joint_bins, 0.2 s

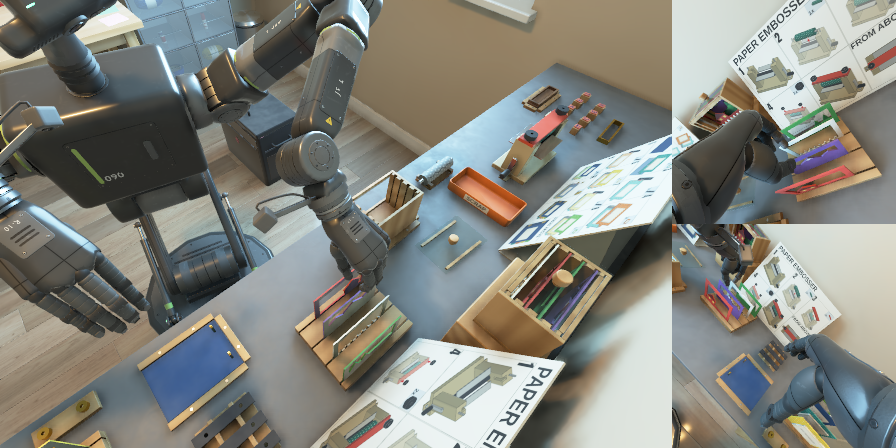R joints 128 33 -81 109 -87 80 -131, 452 -33 271, 0 0 -100, 85 52 0, 96, tips 15 -12 123, 21 106 124, 4 106 125, -13 107 122, -28 104 102. L joints -21 136 31 114 78 -55 84, 542 293 155, 7 3 -100, -94 -34 -8, 9, tips 15 -30 124, 15 -63 125, 6 -44 75, -10 -40 66, -22 -40 60. Torso joints 177. Base. Camera 761 134 675, -52 28 -80, 46 89 1

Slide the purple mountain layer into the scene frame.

128 128 128 128 128 128 128 255 128 128 128 128 128 128 128 128 128 128 128 128 128 128 128 109 124 139 128 111 123 138 24 128 128 128 128 128 128 128 128 128 128 128 128 128 128 128 128 128 128 128
